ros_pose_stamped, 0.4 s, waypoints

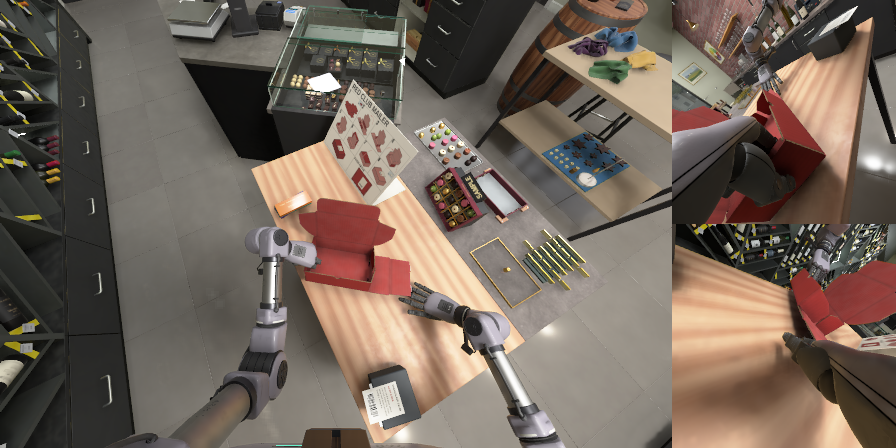R 261 -318 869, 2 3 -100, 53 85 3, 29, tips 56 104 74, 30 143 97, 5 153 102, -20 145 97, -44 122 86. L 413 97 941, 8 -8 -99, 20 98 -6, 4, tips 14 -38 124, 21 -56 125, 5 -56 124, -12 -43 56, -28 -40 51. Base. Head 0 66. Camera 219 0 1729, 41 0 -91, 0 -100 0
right_pose: {position: {x: 0.2609, y: -0.3183, z: 0.8689}, orientation: {x: 0.275, y: 0.961, z: 0.016, w: 0.007}}
right_gripper: {position: 0.0291}
right_thumb: {thumb_x: 0.0557, thumb_y: 0.1041, thumb_z: 0.0741}
right_index: {index_x: 0.0303, index_y: 0.1432, index_z: 0.0973}
right_middle: {middle_x: 0.0050, middle_y: 0.1532, middle_z: 0.1023}
right_ring: {ring_x: -0.0201, ring_y: 0.1449, ring_z: 0.0975}
right_little: {little_x: -0.0443, little_y: 0.1222, little_z: 0.0856}
left_pose: {position: {x: 0.4134, y: 0.0972, z: 0.9407}, orientation: {x: 0.098, y: 0.994, z: -0.034, w: 0.042}}
left_gripper: {position: 0.0036}
left_thumb: {thumb_x: 0.0145, thumb_y: -0.0379, thumb_z: 0.1238}
left_index: {index_x: 0.0213, index_y: -0.0564, index_z: 0.1253}
left_middle: {middle_x: 0.0050, middle_y: -0.0564, middle_z: 0.1243}
left_ring: {ring_x: -0.0118, ring_y: -0.0427, ring_z: 0.0559}
left_little: {little_x: -0.0277, little_y: -0.0400, little_z: 0.0511}
base: {forward: 0.0000, left: 0.0000, turn_left: 0.000}
head: {pan: 0.001, tilt: 1.153}

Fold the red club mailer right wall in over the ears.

right_pose: {position: {x: 0.2624, y: -0.3136, z: 0.8692}, orientation: {x: 0.275, y: 0.961, z: 0.016, w: 0.008}}
right_gripper: {position: 0.0297}
right_thumb: {thumb_x: 0.0558, thumb_y: 0.1046, thumb_z: 0.0744}
right_index: {index_x: 0.0300, index_y: 0.1427, index_z: 0.0972}
right_middle: {middle_x: 0.0050, middle_y: 0.1534, middle_z: 0.1020}
right_ring: {ring_x: -0.0202, ring_y: 0.1446, ring_z: 0.0969}
right_little: {little_x: -0.0444, little_y: 0.1222, little_z: 0.0857}
left_pose: {position: {x: 0.4133, y: 0.0971, z: 0.9406}, orientation: {x: 0.098, y: 0.994, z: -0.034, w: 0.042}}
left_gripper: {position: 0.0000}
left_thumb: {thumb_x: 0.0183, thumb_y: -0.0640, thumb_z: 0.1120}
left_index: {index_x: 0.0202, index_y: -0.0429, index_z: 0.1199}
left_middle: {middle_x: 0.0050, middle_y: -0.0457, middle_z: 0.1190}
left_ring: {ring_x: -0.0116, ring_y: -0.0426, ring_z: 0.0560}
left_little: {little_x: -0.0275, little_y: -0.0400, little_z: 0.0510}
base: {forward: -0.0001, left: -0.0002, turn_left: 0.000}
head: {pan: -0.001, tilt: 1.153}
